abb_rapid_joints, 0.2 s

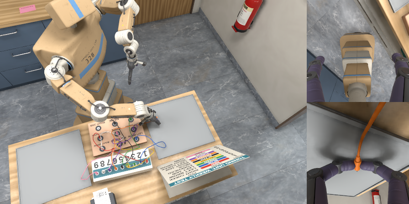R joints 76 26 -87 58 -57 -1 -23, 550 -201 5, 26 33 -91, -79 62 0, 6, tips 0 -12 129, 0 11 130. L joints 118 -15 -103 78 -76 29 -87, 347 -18 188, 0 0 -100, 0 -100 0, 126, tips 0 75 146, 0 -74 147. Torso joints 531. Base. Camera 642 -785 1310, -9 47 -88, 97 26 3
T_ROB_R: MoveAbsJ [75.8,26.0,-86.9,58.5,-56.6,-0.5,-22.8], vmax, fine, tool0;
T_ROB_R: g_MoveTo 6.1;
T_ROB_R: Set_thumb [0.0,-12.1,128.8];
T_ROB_R: Set_index [0.0,10.6,129.6];
T_ROB_L: MoveAbsJ [118.0,-14.6,-102.6,78.0,-76.1,29.5,-86.7], vmax, fine, tool0;
T_ROB_L: g_MoveTo 126.1;
T_ROB_L: Set_thumb [0.0,74.6,146.0];
T_ROB_L: Set_index [0.0,-74.0,146.6];
Set_torso [530.5];
Set_base [0.0,0.0,0.0];

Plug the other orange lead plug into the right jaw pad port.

T_ROB_R: MoveAbsJ [76.8,27.0,-85.8,60.2,-58.1,-0.7,-20.9], vmax, fine, tool0;
T_ROB_R: g_MoveTo 0.0;
T_ROB_R: Set_thumb [0.0,0.7,121.4];
T_ROB_R: Set_index [0.0,-9.4,117.0];
